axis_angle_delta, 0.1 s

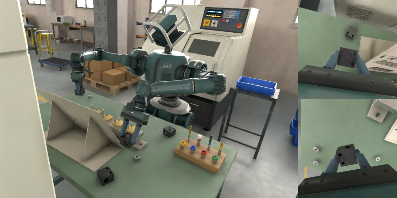R 379 -417 128, 0 -1 -100, 84 55 0, 50. L 588 164 139, 44 -1 -90, -1 -100 0, 50. Base. Camera 1121 612 631, -76 -51 -41, -57 82 6

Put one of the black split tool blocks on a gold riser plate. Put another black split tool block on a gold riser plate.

right position: 1.6 5.7 2.3; rotation: 0.00 0.00 1.00 15.5; gripper: 3.7
left position: -5.2 -3.5 2.4; rotation: -0.98 0.18 -0.09 0.2; gripper: 3.7
